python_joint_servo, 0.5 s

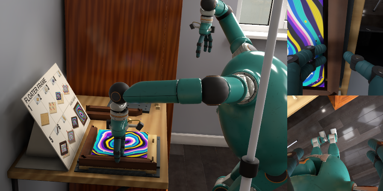R joints 147 83 -69 129 -42 101 5, 281 -177 283, 0 0 -100, -17 -99 0, 113, tips 0 -65 145, 12 64 147, -12 65 146. L joints 92 113 -79 92 -71 78 108, 415 564 65, 1 -2 -100, -30 95 -3, 30, tips 0 24 145, 12 -23 147, -12 -23 146. Torso joints 400. Base. Camera -13 1618 736, 29 -89 -36, -94 -33 5
right.servo_j([2.557, 1.450, -1.207, 2.255, -0.724, 1.767, 0.090])
right.gripper.move(0.113)
right.move_thumb(0.000, -0.065, 0.145)
right.move_index(0.012, 0.064, 0.147)
right.move_middle(-0.012, 0.065, 0.146)
left.servo_j([1.598, 1.971, -1.382, 1.612, -1.236, 1.358, 1.877])
left.gripper.move(0.030)
left.move_thumb(0.000, 0.024, 0.145)
left.move_index(0.012, -0.023, 0.147)
left.move_middle(-0.012, -0.023, 0.146)
torso.move(0.400)
base.move(0.000, 0.000, 0.000)

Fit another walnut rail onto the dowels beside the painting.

right.gripper.move(0.112)
left.servo_j([1.602, 1.972, -1.376, 1.610, -1.235, 1.369, 1.877])
left.gripper.move(0.033)
left.move_thumb(0.000, 0.026, 0.145)
left.move_index(0.012, -0.025, 0.147)
left.move_middle(-0.012, -0.024, 0.146)
